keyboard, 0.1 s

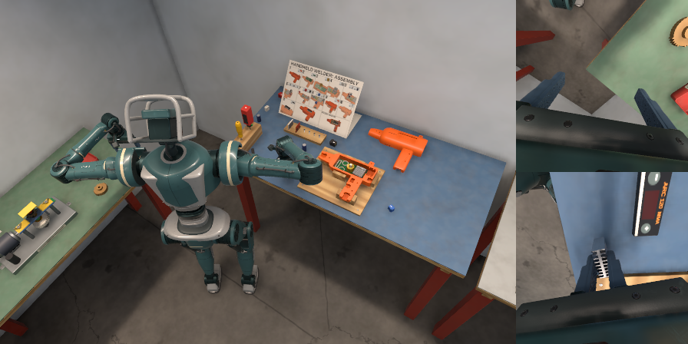R -28 1417 1047, 1 100 0, 40 0 92, 17. L -824 1317 1186, 0 100 1, -100 0 7, 110. Base. Camera 1471, -10 80 60, 99 12 0

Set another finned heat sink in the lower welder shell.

R> d15 r9 s2 e1 x17
